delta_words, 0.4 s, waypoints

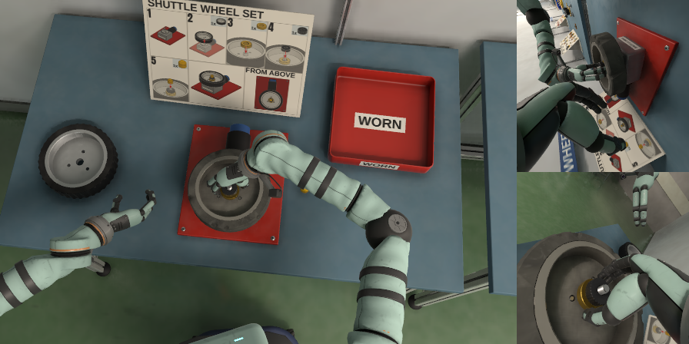R -70 1204 375, 0 100 0, -99 0 -12, 48, tips 11 10 104, 20 70 105, 6 71 105. L -285 1141 332, -5 57 82, -100 0 -7, 52, tips 13 -7 105, 18 -71 105, 4 -72 105. Base. Camera 1324, 0 95 33, 100 0 0

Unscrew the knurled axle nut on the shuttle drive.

R right 4 up 5 away 1 tipright 3 open 31t502481500i500517500m500517500 L open 1t500500500i500500500m500500500 B500500500
